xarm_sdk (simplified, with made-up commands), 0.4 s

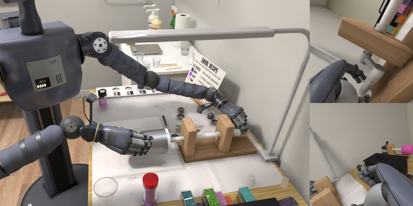R 502 145 239, 2 86 -51, 97 10 21, 61, tips 15 9 125, 21 84 125, 4 85 125, -13 85 122, -28 87 109. L 584 654 63, 68 20 -70, -71 39 -59, 34, tips 15 -22 124, 24 -72 126, 7 -71 125, -10 -41 64, -21 -39 58. Base. Camera 1021 -251 811, -63 54 -56, 64 77 3
right.set_servo_cartesian([502.5, 144.6, 239.0, 157.5, -56.8, 115.1])
right.set_gripper_position(539)
right.move_thumb(15.0, 8.7, 124.5)
right.move_index(21.3, 84.4, 125.4)
right.move_middle(3.9, 84.8, 125.2)
right.move_ring(-12.5, 84.7, 122.0)
right.move_little(-27.6, 87.4, 109.3)
left.set_servo_cartesian([583.7, 653.7, 62.7, -140.1, 24.0, -99.7])
left.set_gripper_position(303)
left.move_thumb(15.0, -22.3, 124.4)
left.move_index(24.3, -71.7, 125.9)
left.move_middle(6.5, -71.3, 125.3)
left.move_ring(-9.9, -40.7, 64.1)
left.move_little(-21.4, -38.7, 57.8)
base.move(0.0, 0.0, 0.0)

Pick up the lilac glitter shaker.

right.set_servo_cartesian([502.2, 144.5, 239.2, 157.4, -56.8, 115.2])
right.set_gripper_position(538)
right.move_thumb(15.2, 9.1, 124.5)
right.move_index(21.3, 84.6, 125.4)
right.move_middle(4.0, 85.3, 125.1)
right.move_ring(-12.5, 84.9, 122.0)
right.move_little(-27.5, 87.0, 109.2)
left.set_servo_cartesian([562.7, 648.1, 84.4, -140.0, 24.0, -99.7])
left.set_gripper_position(305)
left.move_thumb(15.1, -22.1, 124.4)
left.move_index(23.3, -71.7, 124.9)
left.move_middle(6.5, -72.0, 125.3)
left.move_ring(-9.9, -40.9, 65.6)
left.move_little(-20.8, -38.8, 59.7)
base.move(-0.1, 0.0, 0.0)
